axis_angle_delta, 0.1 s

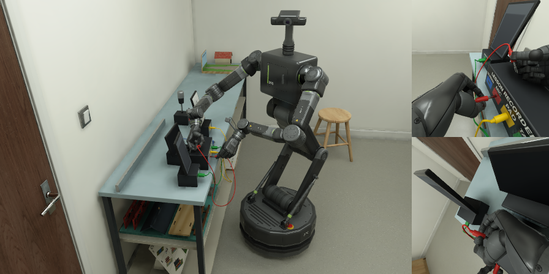R 579 -40 125, -2 94 -35, 80 -19 -58, 0, tips 18 36 105, 19 56 107, 7 46 62, -10 43 56, -22 41 50. L 482 -20 44, 48 -46 -74, -69 -73 1, 0, tips 13 -37 124, 16 -58 126, 7 -45 63, -10 -43 56, -22 -42 50. Base. Camera 1470 1347 1078, -49 -73 -47, -82 58 -5

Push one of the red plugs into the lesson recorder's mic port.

right position: 0.0 0.0 0.1; rotation: 0.96 -0.19 0.19 0.4; gripper: 0.0; thumb: 0.3 2.2 -1.5; index: 0.5 -2.1 -1.6; middle: 0.0 0.0 0.0; ring: 0.0 0.0 0.0; little: 0.0 0.0 0.1
left position: -1.2 1.5 0.3; thumb: 0.6 -2.7 -1.2; index: 0.6 2.9 -1.5; middle: 0.0 0.0 0.0; ring: 0.0 0.0 0.0; little: 0.0 0.0 0.0
base: 0.0 0.0 0.0
